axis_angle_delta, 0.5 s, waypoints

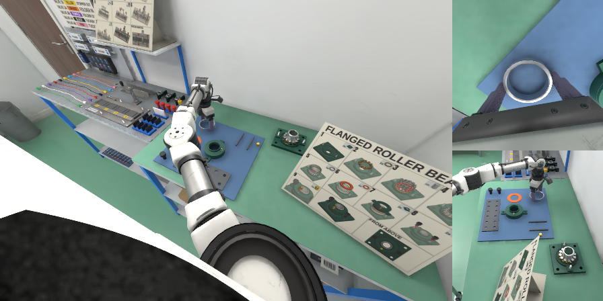R 795 423 880, 0 0 -100, -51 -86 0, 91. Base. Head 26 50. Camera 239 34 1437, 58 28 -77, 44 -90 0

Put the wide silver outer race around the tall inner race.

position: 0.6 -2.5 2.5; rotation: 0.43 -0.40 0.81 0.3; gripper: 8.3
base: -0.1 0.0 0.0
head: -0.1 0.0
